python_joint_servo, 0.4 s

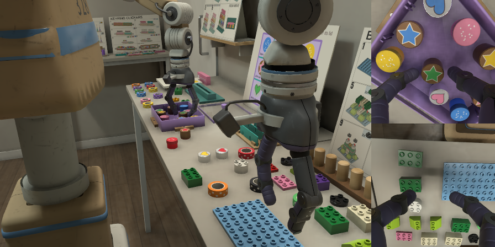R joints 108 51 -123 123 -67 -2 69, 312 -330 118, 0 0 -100, 0 100 0, 43, tips 0 -30 146, 0 29 146. L joints 89 50 -118 96 -61 -4 90, 365 377 32, 0 0 -100, -71 71 0, 37, tips 0 27 146, 0 -26 147. Torso joints 592. Base. Camera 111 -656 363, 23 91 -33, 96 -26 -5
right.servo_j([1.880, 0.893, -2.155, 2.150, -1.177, -0.029, 1.196])
right.gripper.move(0.043)
right.move_thumb(0.000, -0.030, 0.146)
right.move_index(0.000, 0.029, 0.146)
left.servo_j([1.551, 0.875, -2.061, 1.678, -1.062, -0.073, 1.577])
left.gripper.move(0.037)
left.move_thumb(0.000, 0.027, 0.146)
left.move_index(0.000, -0.026, 0.147)
torso.move(0.592)
base.move(0.000, 0.000, 0.000)

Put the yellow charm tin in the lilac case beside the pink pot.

right.servo_j([1.888, 0.895, -2.153, 2.154, -1.182, -0.023, 1.199])
left.servo_j([1.646, 0.897, -2.122, 1.753, -1.069, -0.048, 1.404])
left.gripper.move(0.038)
left.move_thumb(0.000, 0.028, 0.146)
torso.move(0.590)
